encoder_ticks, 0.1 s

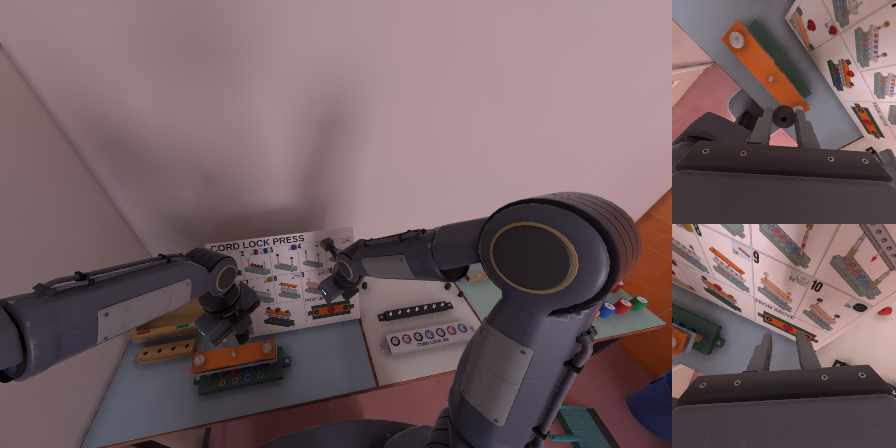R joints -34 24 -17 118 -18 25 1, 444 -77 160, 33 19 -93, 50 -87 0, 32. L joints -27 12 -7 119 -21 58 77, 347 148 195, 0 1 -100, 71 -71 -1, 29. Torso joints 493. Base. Camera 56 -15 735, 76 -14 -64, -18 -98 0
1656,2317,1854,3387,1847,2334,2063,32,1746,2180,1968,3402,1809,2713,2926,29,493,0,0,2048

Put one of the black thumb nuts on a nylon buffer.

1656,2317,1854,3387,1847,2334,2063,32,1718,2231,1985,3401,1814,2675,2981,0,493,0,0,2048
